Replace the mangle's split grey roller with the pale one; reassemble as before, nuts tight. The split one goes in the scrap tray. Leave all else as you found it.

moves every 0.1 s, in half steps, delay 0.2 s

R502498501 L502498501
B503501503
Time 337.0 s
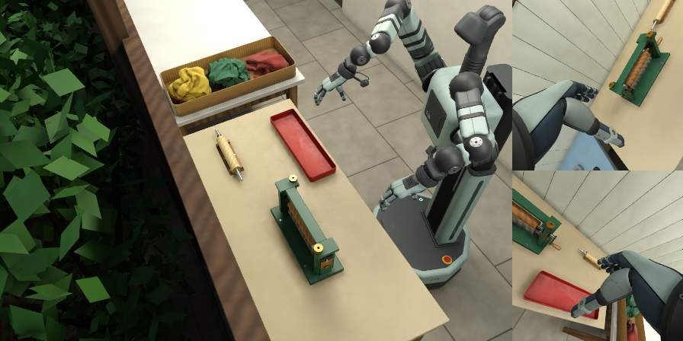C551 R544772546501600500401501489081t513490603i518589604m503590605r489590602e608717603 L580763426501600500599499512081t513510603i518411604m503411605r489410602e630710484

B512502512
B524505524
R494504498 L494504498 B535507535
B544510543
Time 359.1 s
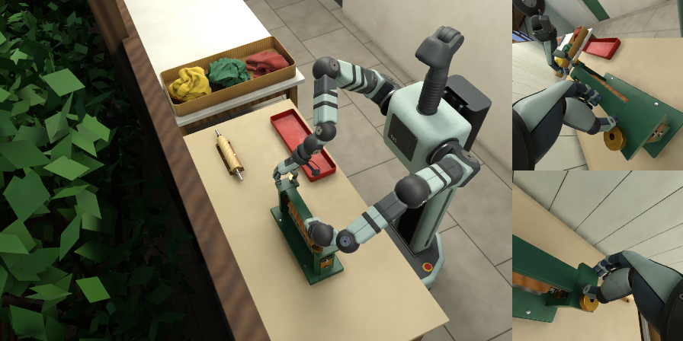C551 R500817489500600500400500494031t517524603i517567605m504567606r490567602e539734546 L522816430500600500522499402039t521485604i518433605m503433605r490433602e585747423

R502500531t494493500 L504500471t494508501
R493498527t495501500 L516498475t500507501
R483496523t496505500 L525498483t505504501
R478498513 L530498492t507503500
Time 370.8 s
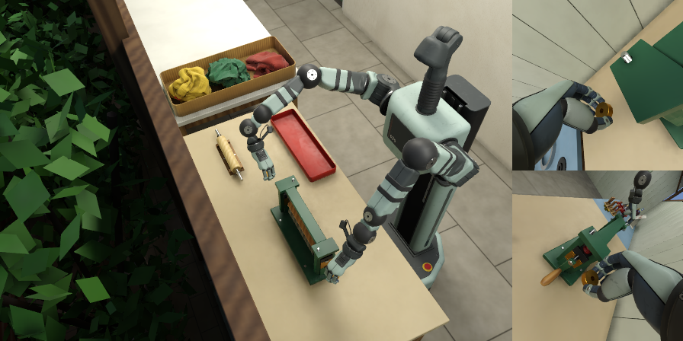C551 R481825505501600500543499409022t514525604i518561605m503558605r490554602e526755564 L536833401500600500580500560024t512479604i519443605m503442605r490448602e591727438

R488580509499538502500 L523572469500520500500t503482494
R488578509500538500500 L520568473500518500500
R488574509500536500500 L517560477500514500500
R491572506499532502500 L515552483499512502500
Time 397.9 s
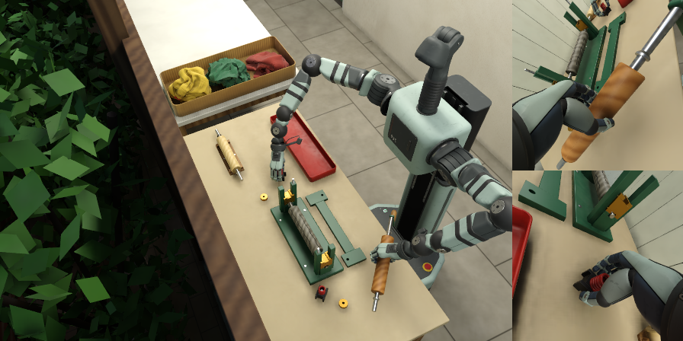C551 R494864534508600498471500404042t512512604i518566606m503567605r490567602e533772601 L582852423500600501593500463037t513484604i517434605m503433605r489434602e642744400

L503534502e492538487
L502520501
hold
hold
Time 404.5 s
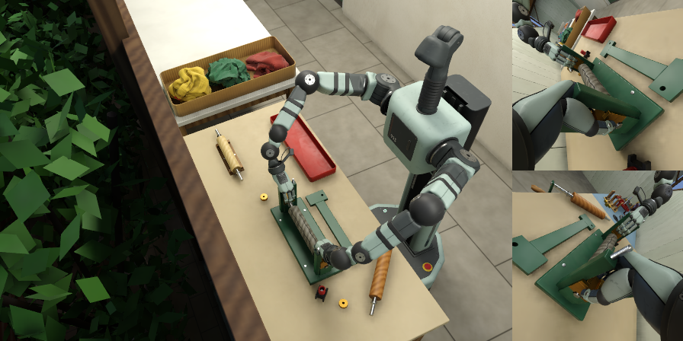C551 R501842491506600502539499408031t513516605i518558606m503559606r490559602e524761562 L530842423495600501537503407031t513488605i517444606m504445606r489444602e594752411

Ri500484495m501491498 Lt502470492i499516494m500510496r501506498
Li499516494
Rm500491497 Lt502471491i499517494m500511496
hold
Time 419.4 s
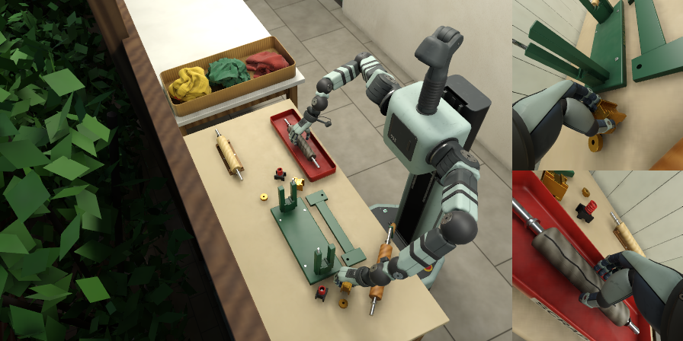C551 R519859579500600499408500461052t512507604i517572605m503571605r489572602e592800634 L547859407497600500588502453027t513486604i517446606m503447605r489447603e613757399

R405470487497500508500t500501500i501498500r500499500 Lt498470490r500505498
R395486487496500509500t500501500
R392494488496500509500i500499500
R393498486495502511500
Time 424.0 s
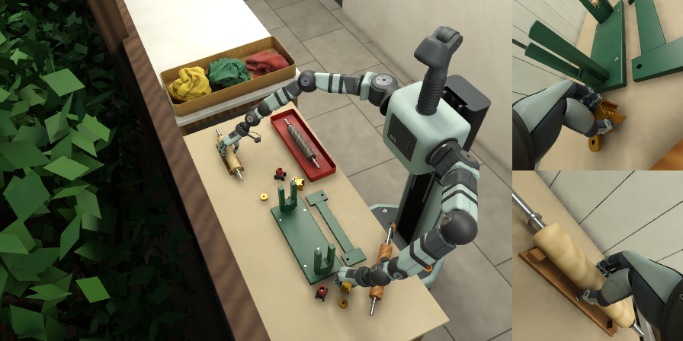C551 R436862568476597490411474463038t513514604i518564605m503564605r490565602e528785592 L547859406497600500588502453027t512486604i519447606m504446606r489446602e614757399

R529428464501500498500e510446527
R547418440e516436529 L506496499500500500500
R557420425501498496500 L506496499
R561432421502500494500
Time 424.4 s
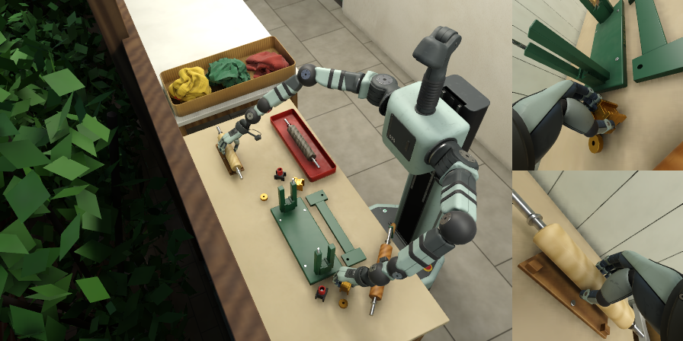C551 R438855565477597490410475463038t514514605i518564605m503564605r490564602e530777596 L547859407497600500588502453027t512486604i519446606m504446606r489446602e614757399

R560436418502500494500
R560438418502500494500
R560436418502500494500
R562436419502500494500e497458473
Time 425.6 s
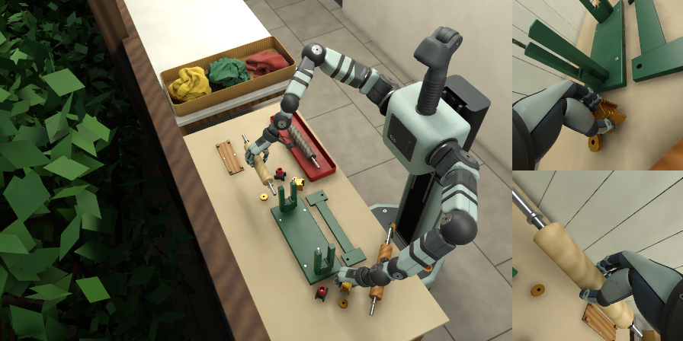C551 R474819514489599495408488462038t514514605i518564605m504564605r490564602e533746584 L547859406497600500588502453027t513486604i517446606m504446606r489447602e614757399

R566482410502500494500
R569486409502500494500
R568486411501500496500
R568484408501500496500
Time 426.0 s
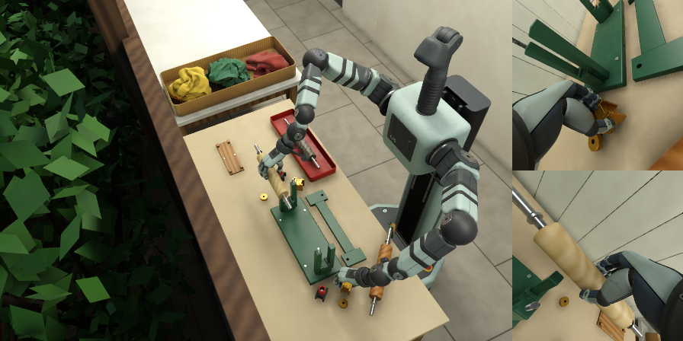C551 R486815497492600496408491461038t514514605i518564605m504564605r490564602e532741566 L547859406497600500588502453027t513486604i517446606m504446606r489447602e614757399

R565482411502500494500t500532490r500495499
R564486416502500494500
R558490424501500496500e526508417
R550494435
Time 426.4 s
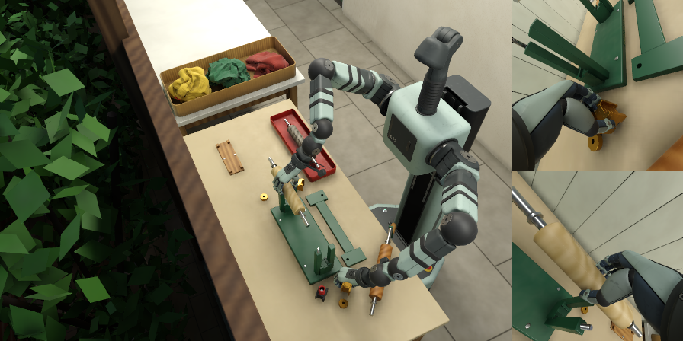C551 R500813477496600497408496461038t514514605i518564605m504564605r490564602e537737547 L547859406497600500588502453027t513486604i517446606m504446606r489447602e614757399

R540496450500500497500
R529498464501500498500
R520498480501500498500
R513496489
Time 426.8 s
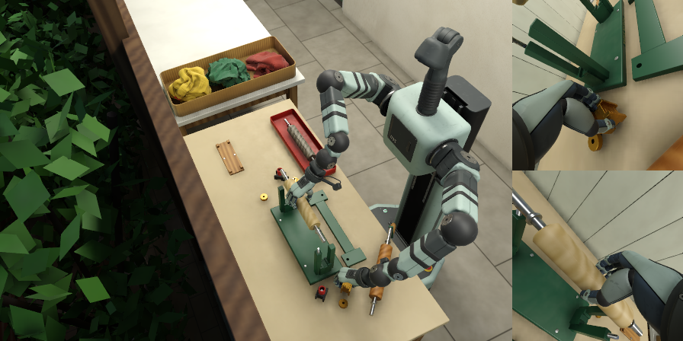C551 R511813461500600499408499461038t513514605i518564605m504565605r489565602e542738532 L547859406497600500588502453027t513486604i517446606m504446606r489447602e614757399

hold
hold
hold
hold
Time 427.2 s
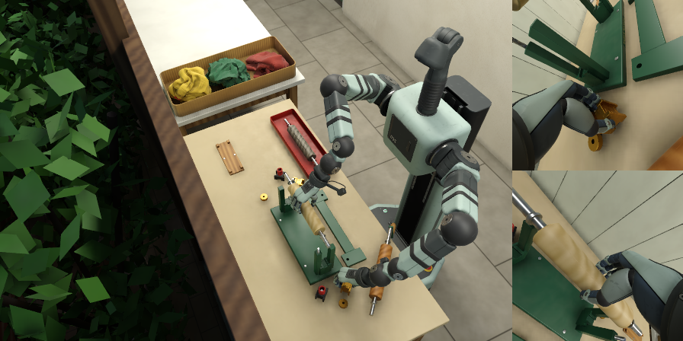C551 R515813456501600499408500461038t513514605i518564605m504565605r489565602e544739528 L547859406497600500588502453027t513486604i517446606m504446606r489447602e614757399

hold
hold
R501494506
hold
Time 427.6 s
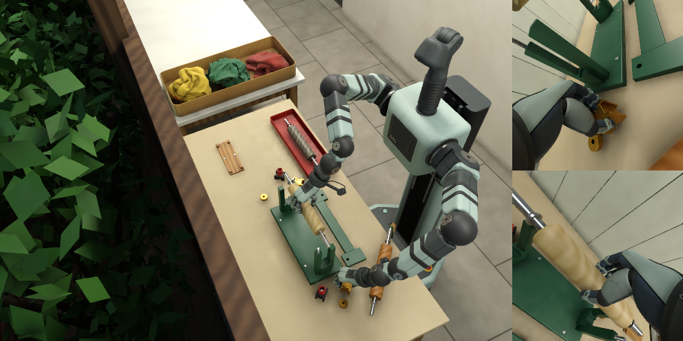C551 R514813456501600499408500461038t513514605i518564605m504565605r489565602e544739528 L547859406497600500588502453027t513486604i517446606m504446606r489447602e614757399

hold
hold
R502518504
R502546504502500501500
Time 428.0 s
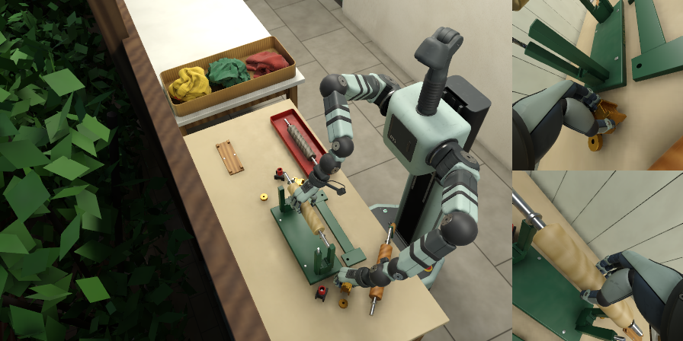C551 R514813457501600499408500461038t513514605i518564605m504565605r489565602e544739529 L547859406497600500588502453027t513486604i517446606m504446606r489447602e614757399

R502576504
R500588503
R500590503
R502580504e485556479
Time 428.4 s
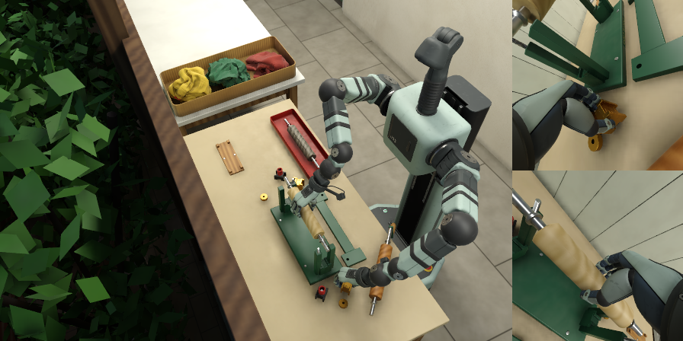C551 R514820457500600500408500461038t513514605i518564605m504565605r489565602e542743526 L547859406497600500588502453027t513486604i517446606m504446606r489447602e614757399

R502564504e487552483 Lt500469491
R502548504
R500530503
R503516502
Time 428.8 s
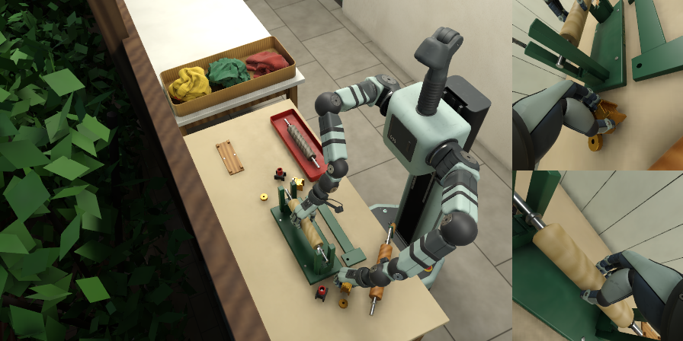C551 R514841457501600500408501461038t513514605i518564605m504565605r489565602e539754523 L547859406497600500588502453027t513486604i517446606m504446606r489447602e614757399

R503506502
hold
hold
hold
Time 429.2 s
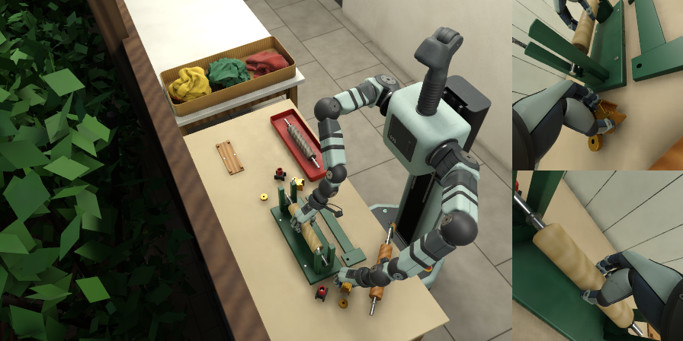C551 R514846456500600500408500461038t513514605i518564605m504565605r489565602e539758521 L547859406497600500588502453027t513486604i517446606m504446606r489447602e614757399

hold
R502498504
R501506506
R502514504
R500514503
R500512503
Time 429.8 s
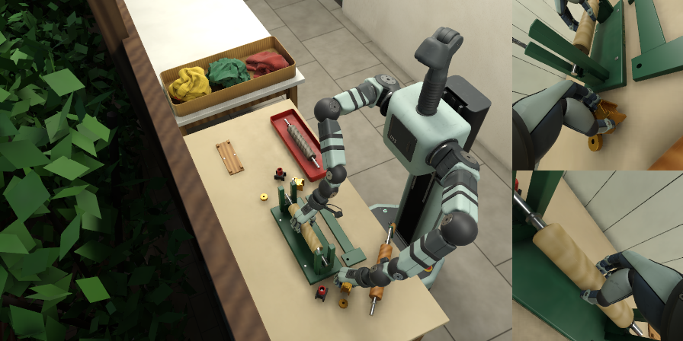C551 R514847457500600500408500461038t513514605i518564605m504565605r489565602e539759521 L547859406497600500588502453027t513486604i517446606m504446606r489447602e614757399

R502508504
hold
hold
hold
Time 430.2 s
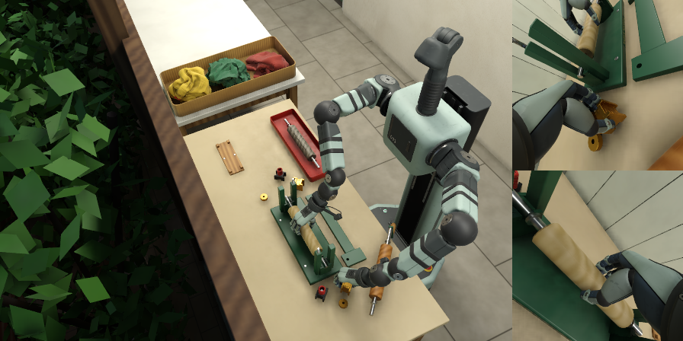C551 R514851457500600500408500461038t512514605i518564605m504565605r489565602e538761521 L547859406497600500588502453027t513486604i517446606m504446606r489447602e614757399

R502502504t501525493i499487497m500493498r501496499
R502500504t500509499i500495500m500497500r500499500
R502498504t500499500i500501500m500501500r500501500
Lt499469491
R503496502i500501500m500501500r500501500
R503490502t500499500i500501500m500501500r500501500
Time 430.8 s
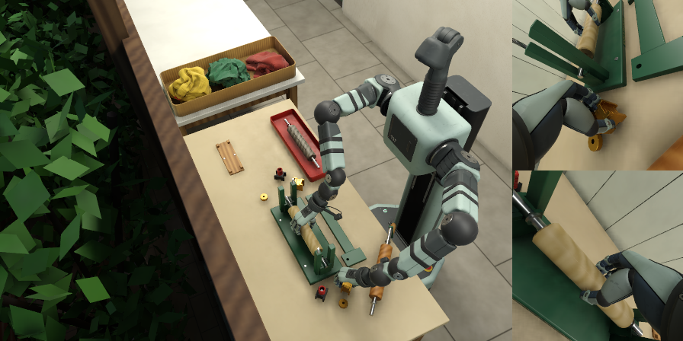C551 R514851457500600500408500461039t513513605i518565606m504565606r490565602e538761520 L547859406497600500588502453027t513486604i517446606m504446606r489447602e614757399

R503466502t500498500i500503500m500503500r500503500
R501440508499498502500t500493500i500507500m500507500r500507500
R500422534499490502500i500507500m500507500r500508500
R500418564498482499500t500496500i500504500m500504500r500505500
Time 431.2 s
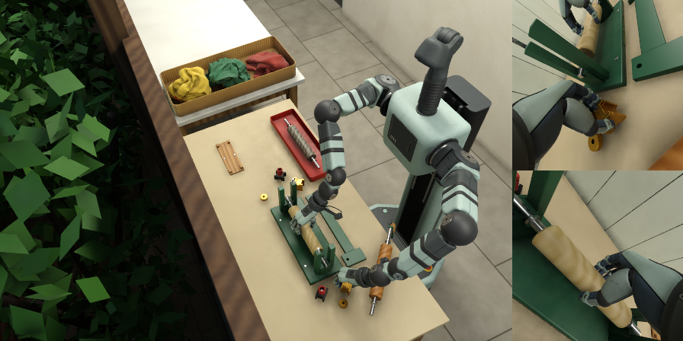C551 R514850457500600500408501461043t513511605i518567606m504567606r489567602e539759521 L547859406497600500588502453027t512486605i517446606m504446606r489447602e614757399

R499418586498476499500r500501500
R501422593498474499500e478444625
R503426594500472497500m499499500
R501428593498472496500t500501500
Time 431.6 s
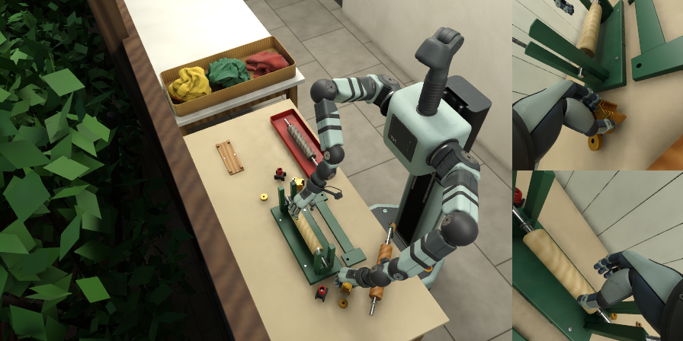C551 R514832467500600499413500451055t512505605i518573606m504573606r489574602e536745537 L547859406497600500588502453027t512486605i517446606m504446606r489447602e614757399

R502432596498472496500
R501442600498472499500
R499468609498472499500
R498504608500472497500
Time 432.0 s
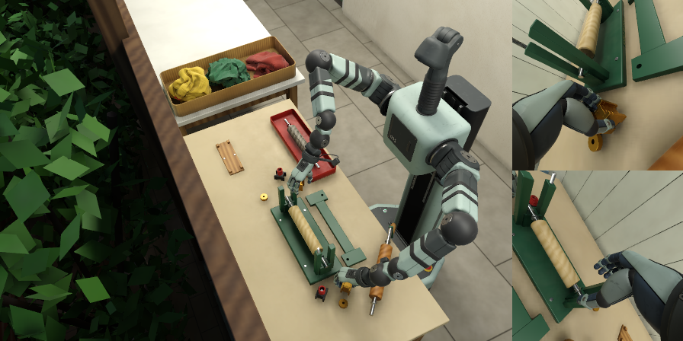C551 R514817486502600498424500435055t512506605i518573606m503573606r489573602e535737565 L547859406497600500588502453027t512486605i517446606m504446606r489447602e614757399

R498546590500472497500e501568607
R499582569498470499500e493580577
R499602549498472499500e489580552
R499606539498472499500
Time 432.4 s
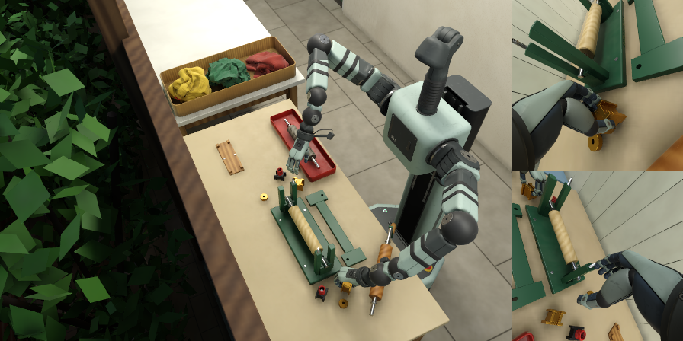C551 R513817507503600497439500421054t512506605i518573606m503572606r489573602e537744592 L547859406497600500588502453027t512486605i517446606m504446606r489447602e614757399

R499600532498474499500
R500588527498478499500
R501572523498482499500
R500558520498486499500
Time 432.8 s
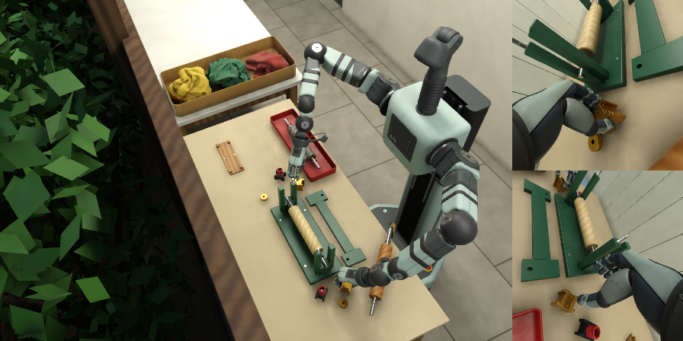C551 R513836515505600497454499411054t512506605i518573606m503572606r489573602e536759601 L547859406497600500588502453027t512486605i517446606m504446606r489447602e614757399

R502538514500490500500
R501522508500494500500
R502510504
hold
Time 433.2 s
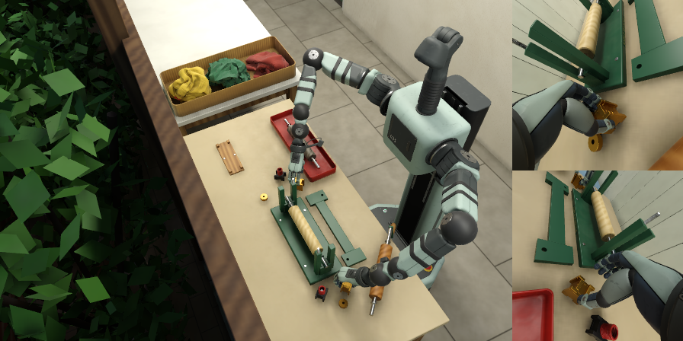C551 R513851519506600497466499406054t512506605i518573606m503572606r489573602e534766602 L547859406497600500588502453027t512486605i517446606m504446606r489447602e614757399

hold
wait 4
R501498498
hold
hold
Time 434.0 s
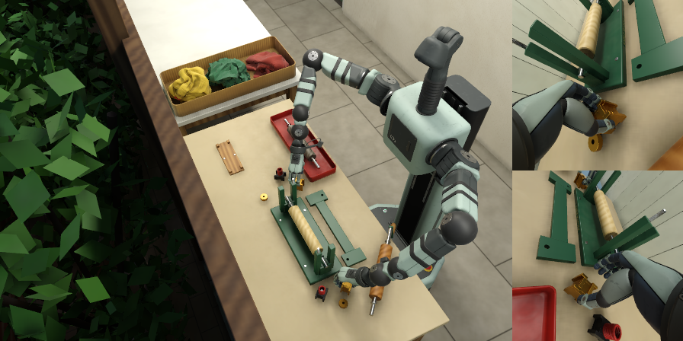C551 R513853520507600497467499406054t512506605i518573606m503572606r489573602e534766602 L547859406497600500588502453027t512486605i517446606m504446606r489447602e614757399

hold
R499514502
R497528500500498500500
R497534500
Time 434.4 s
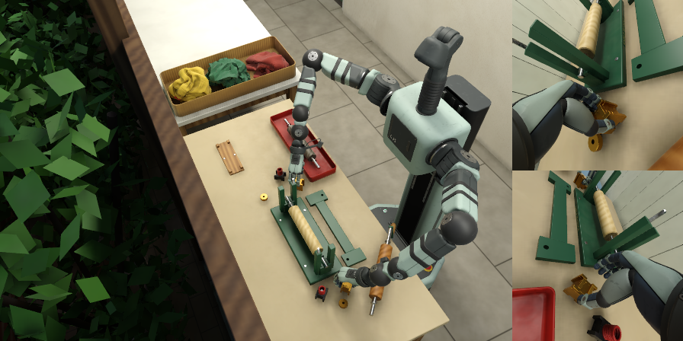C551 R513853519506600497467499406054t512506605i518573606m503572606r489573602e534766602 L547859406497600500588502453027t512486605i517446606m504446606r489447602e614757399

R499528502t500501500i499499500m500498500r500498500
R502520501t500504500i499496500m500495500r500495500
R502512501i500496500
R502504501t500504500i500496500m500495500r500495500
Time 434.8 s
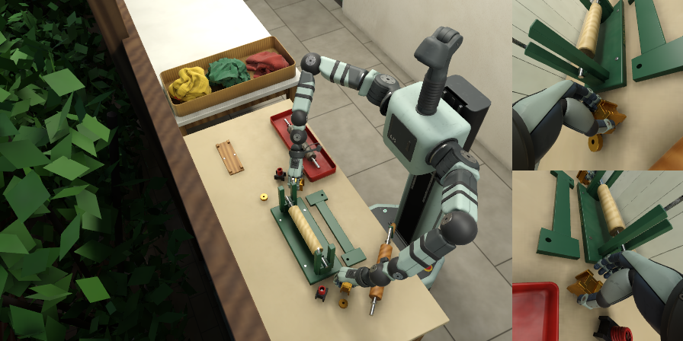C551 R512860519507600497468499405053t513506605i518573606m503571606r489572602e532769599 L547859406497600500588502453027t512486605i517446606m504446606r489447602e614757399

Rt500504500i500496500m500494500r500495500
Rt500504500i500495500m500494500r500495500
Rt500504500i500495500m500494500r500495500
Rt500504500i500495500m500494500r500495500
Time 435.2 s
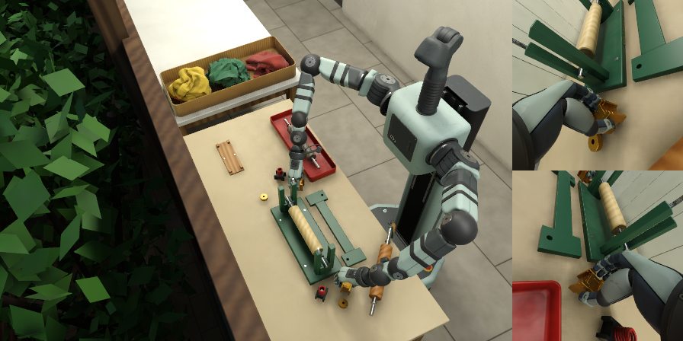C551 R512861519507600497468499405042t513511605i518567606m503565606r489566602e532770599 L547859406497600500588502453027t512486605i517446606m504446606r489447602e614757399

Rt500499500i500494500m500494500r500495500 Lt501469490m500510496
Rt500499500i500494500m500494500r500495500
Ri500494500m500494500r500495500
R502500501i500494500m500498500r500495500
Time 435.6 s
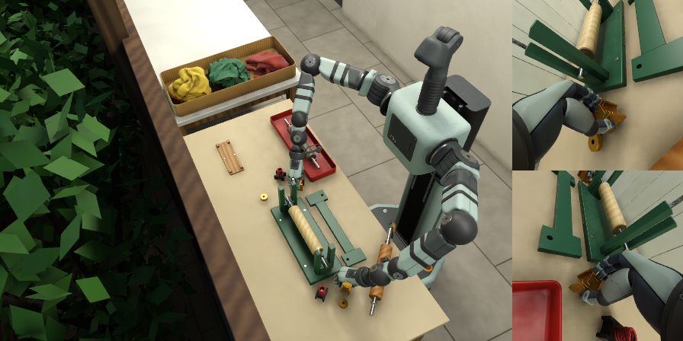C551 R512861519507600497468499405034t513513605i517562606m503558606r489561602e532770599 L547859406497600500588502453027t512486605i517446606m504446606r489447602e614757399

Ri500494500m500499499r500495500
Ri500494500r500495500
Rt500508499i500496499m500496499r500493500
Rt501520496i500492497m500493498r500497499
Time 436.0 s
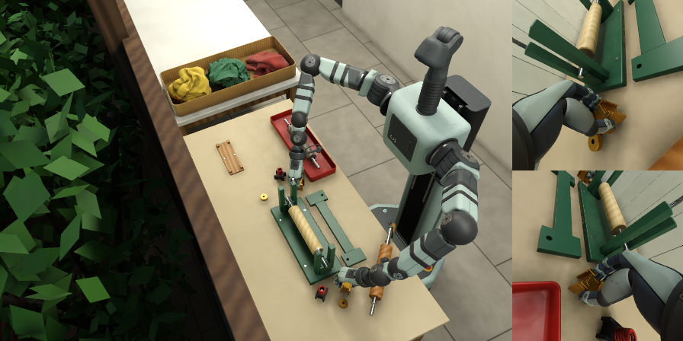C551 R512861519507600497468499405031t513511605i518555606m503555606r489554603e532770599 L547859406497600500588502453027t513486604i517446606m503446606r489447602e614757399

Rt502531492i499487494m501491497r500496498
Rt502532491i499485494r501495498
R500500503t502532491i499484494m501490497r501496499
Rt501531491m500490496
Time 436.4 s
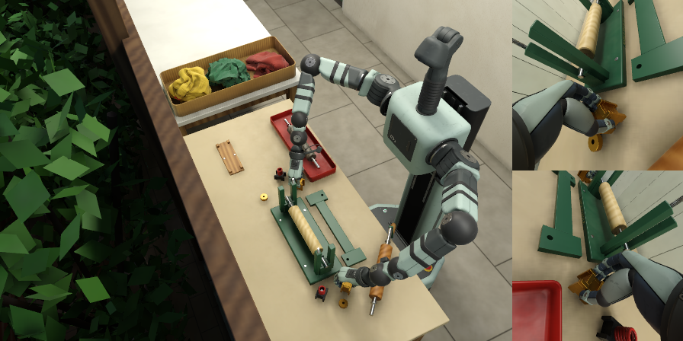C551 R512861519507600497468499405027t513513604i517554605m503553605r489552602e532770599 L547859406497600500588502453027t513486604i517446606m503446606r489447602e614757399

hold
hold
R501476498498496499500 L500474503500504500500
R501450496497490500500 L498450506502508501500
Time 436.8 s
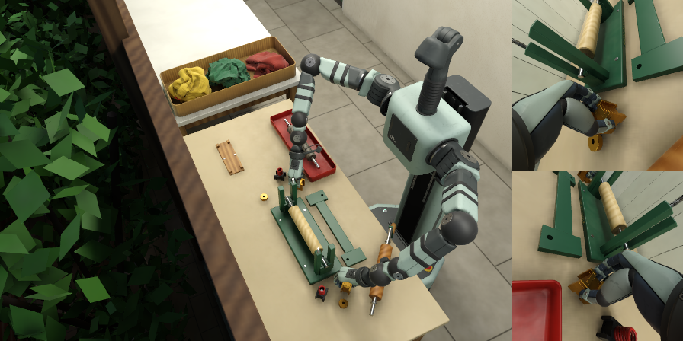C551 R512861519507600497468499405027t514514605i516554605m503553605r490552602e532770599 L547859406497600500588502453027t513486604i517446606m503446606r489447602e614757399

R498418486496480505500e510468510 L493424510504518501500
R497398480495472506500 L493410512506526499500
R493388475494466508500t499531491 L489398512506532499500
R492390474494462508500 L488398513507534500500
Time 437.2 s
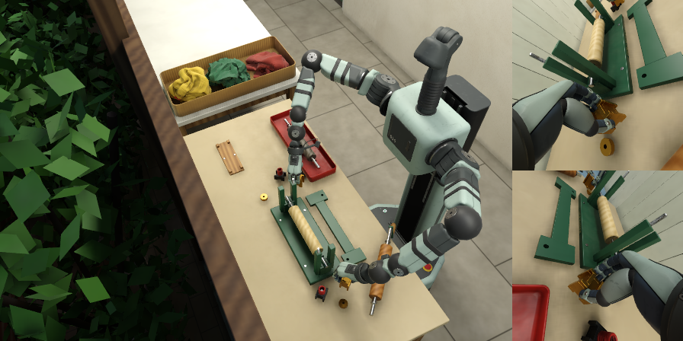C551 R511850517506600496477497403027t514514605i516554605m503553605r490552602e533766600 L546848408497600503584504445027t513486604i517446606m503446606r489447602e616752400

R492392474494462508500 L484398515507534500500
R492392474494462505500 L483400517507534500500
R490396470494464505500 L480402520508536499500
R486400462494464508500 L475406527510536500500
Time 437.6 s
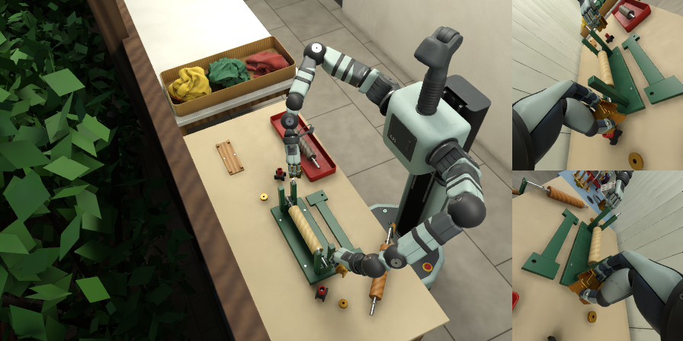C551 R509830512502600493501493400027t514514605i516554605m503553605r490552602e535756599 L543830410498600508571507429027t513486604i517446606m503446606r489447602e616743404

R480416450494462508500t498531491r500496498 L466420537510534500500
R475434437494464508500 L458436541507532500500
R473468435494468505500 L459464539506528499500
R475498442495474504500 L466494532506520499500
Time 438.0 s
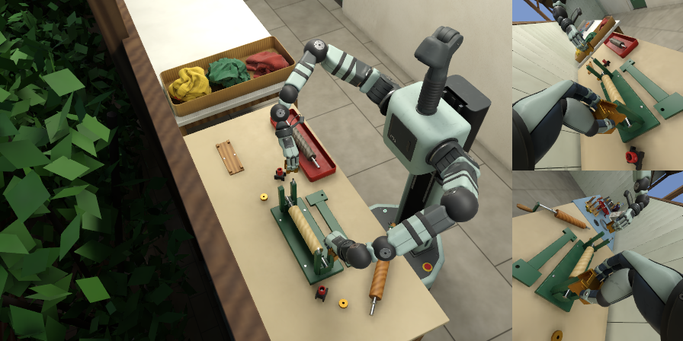C551 R505809502499599488531489406027t513514605i516554605m503553605r489552602e535747590 L536810417501599515548512413027t513486604i517446606m503446606r489447602e612741407

R486524465498484503500 L482518521504512501500
R498536489 L496530509t499470490
R503532502 L505526504
R504520505 L508516503
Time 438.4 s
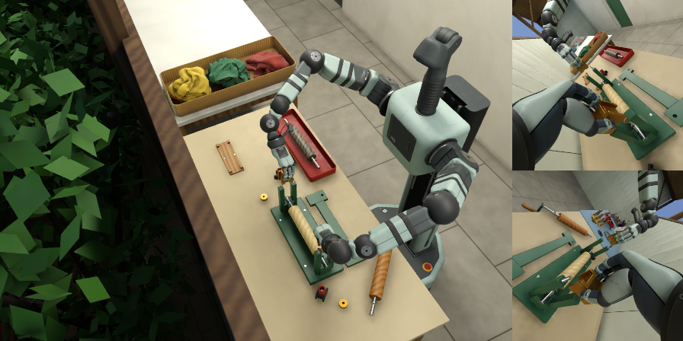C551 R500810492499599485546487412027t512514605i516554605m503553605r489552602e530747575 L530810421504598518537515408027t513486604i517446606m503446606r489447602e603746409

R503508502
R503502502 L502500501
L502498501
hold
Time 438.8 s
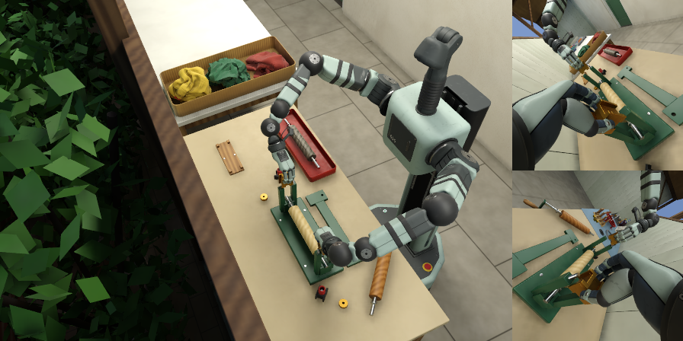C551 R501815492499599485545487412027t512514605i516554605m503553605r489552602e529749575 L530814422504598518537515408027t512486604i517446606m503446606r489447602e602747408

hold
hold
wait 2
R503498502499500502500 L505498504500502503500
R505500504500500503500 L506500505499504504500
